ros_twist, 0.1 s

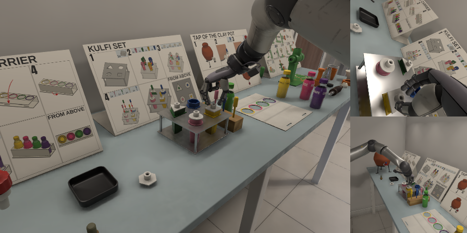R 305 -628 120, 2 2 -100, 98 -19 2, 21, tips 12 20 104, 20 53 106, 5 54 105, -9 36 47. Base. Camera 389 27 399, 5 -89 -46, -100 -6 2

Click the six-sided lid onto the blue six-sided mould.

twist: {linear: {x: 0.018, y: 0.008, z: 0.009}, angular: {x: -0.04, y: -0.02, z: 0.00}}
gripper: {position: 0.036}
thumb: {thumb_x: 0.000, thumb_y: 0.011, thumb_z: 0.000}
index: {index_x: 0.000, index_y: 0.000, index_z: 0.000}
middle: {middle_x: 0.000, middle_y: 0.000, middle_z: 0.000}
ring: {ring_x: 0.000, ring_y: 0.000, ring_z: 0.000}
cmd_vel: {linear: {x: 0.000, y: 0.000}, angular: {z: 0.00}}
